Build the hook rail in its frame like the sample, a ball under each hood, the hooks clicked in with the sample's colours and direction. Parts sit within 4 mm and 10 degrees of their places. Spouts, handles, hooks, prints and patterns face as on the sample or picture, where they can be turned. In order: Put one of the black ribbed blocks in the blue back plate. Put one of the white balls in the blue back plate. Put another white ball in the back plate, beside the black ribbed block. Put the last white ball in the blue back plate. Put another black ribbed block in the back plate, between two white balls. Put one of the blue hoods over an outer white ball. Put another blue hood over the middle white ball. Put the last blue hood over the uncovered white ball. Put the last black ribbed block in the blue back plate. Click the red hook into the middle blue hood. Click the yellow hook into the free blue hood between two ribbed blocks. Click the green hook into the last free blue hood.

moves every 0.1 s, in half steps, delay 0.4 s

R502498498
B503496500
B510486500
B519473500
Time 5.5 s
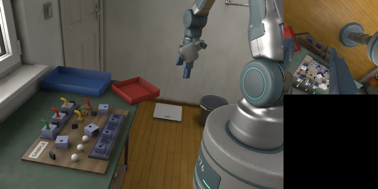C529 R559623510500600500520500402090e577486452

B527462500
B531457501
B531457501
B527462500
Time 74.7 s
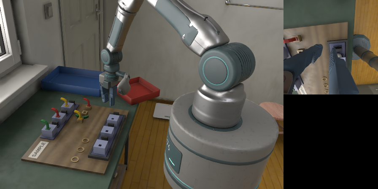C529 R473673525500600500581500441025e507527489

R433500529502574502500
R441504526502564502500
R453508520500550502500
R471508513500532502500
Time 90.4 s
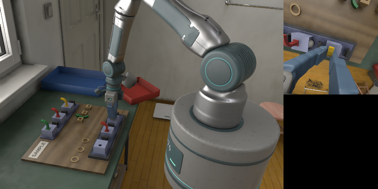C529 R479679506500600500519500598010e502526484

hold
hold
hold
R500500498
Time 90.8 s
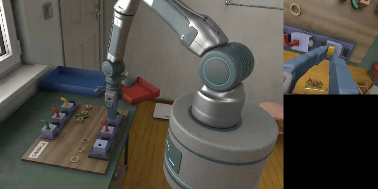C529 R479679505500600501519499598010e503525483

R500502498500500500510
R500502498500500500508
hold
hold
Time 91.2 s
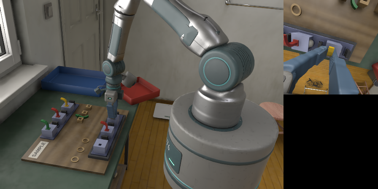C529 R479679506500600500519500598010e503525483

R502498500
R504494500
R504490502
R502476500
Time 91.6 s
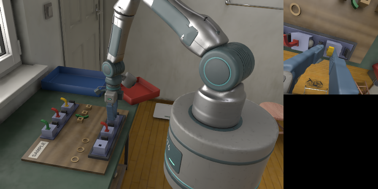C529 R479679505500600500519500598020e502525483

R502462498
R502438498500498500500
R500422500498492500540
R488416504500472500540
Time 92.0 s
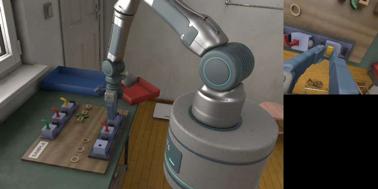C529 R479678506500600500519500598018e503525483

R476424507500450500540
R464446511500432500533
R457472514498422500500
R455492516500416500500
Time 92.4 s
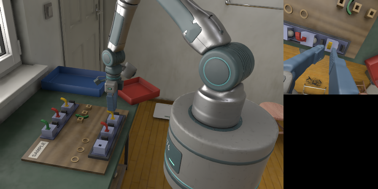C529 R478665506500600500514500599026e507515480

R455504514500416502500
R457510512500416502500
R457514514500416502500
R457520514500416502500
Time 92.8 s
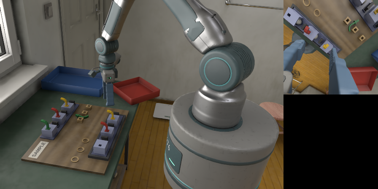C529 R470656509500600500464500593070e509510476

R457524514500418502500
R459526514500418502500
R459528514502418502500
R459530512502418502500
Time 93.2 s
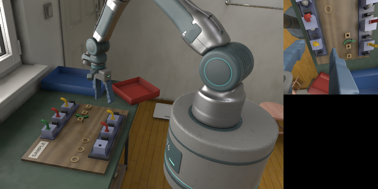C529 R460658512500600500416500554070e504516477

R457532512500420502500
R457536514500420502500
R459538514500420502500
R459540512500422502500
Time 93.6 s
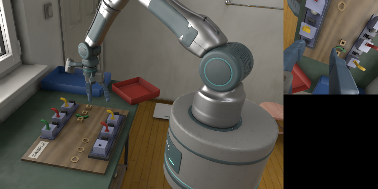C529 R451665516500600500400500496070e499525478

R461540512500424502500
R468538511500436502500
R476532509500450502500
R486522505500468502500
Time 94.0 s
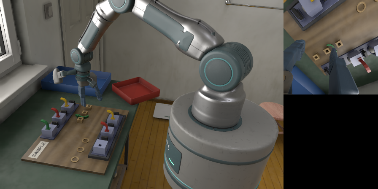C529 R442673519500600500419500441070e493536480

R494512502502484502500
R500504500
R502500498500498500500
hold
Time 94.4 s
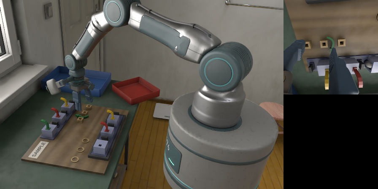C529 R435681521500600500452500412070e490549481

hold
hold
hold
hold
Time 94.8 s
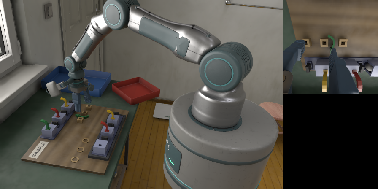C529 R434683522500600500456500410070e489551481

R504510496
R504524496
R504528496
R504520498
R516510495
R528504491
R538504489
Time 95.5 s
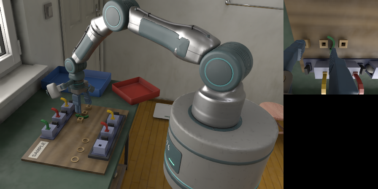C529 R435686521500600500456500410070e489553482

R542504490
R544504490
R542504490
R540504490
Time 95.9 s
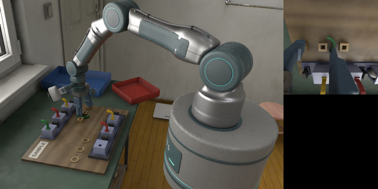C529 R437688521500600500456500410070e489554482

R536504489
R526504491
R514502495
R506490496
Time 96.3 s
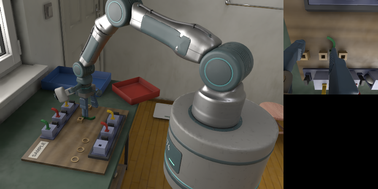C529 R444688519499600500456500410070e491548483

R506478496500500500460
R504476490502500502460
R507482480502502504460
R505490476502502504464
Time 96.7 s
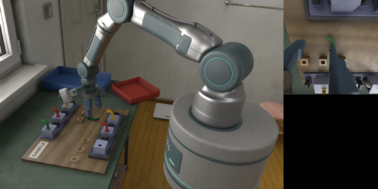C529 R449688518499600500456500410070e492546484

R505492478502500504500
R503494486
hold
hold
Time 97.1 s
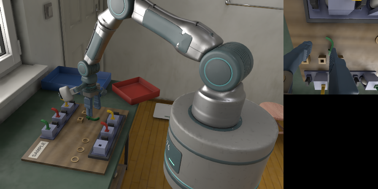C529 R449685516498600501456500410041e493542482

hold
R502496498
hold
hold
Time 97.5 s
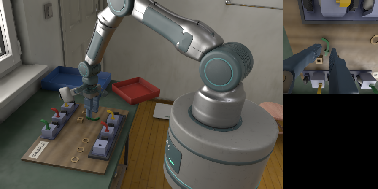C529 R450684513496600501456500410028e493539481

hold
R500514498
R498530500
R500536502502500500500
R502528502502500502481
R502514500
hold
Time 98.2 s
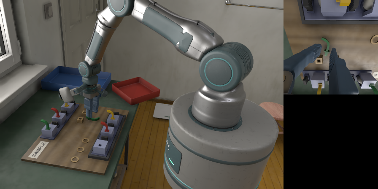C529 R449685513496600501456500410028e492540481

hold
hold
hold
R502494498
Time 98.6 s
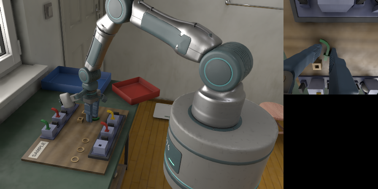C529 R449692514496600502456500410021e491546482

R502478498
R502456498
R502430498
R502414498
R502400496502498498500
R504398492504494498500
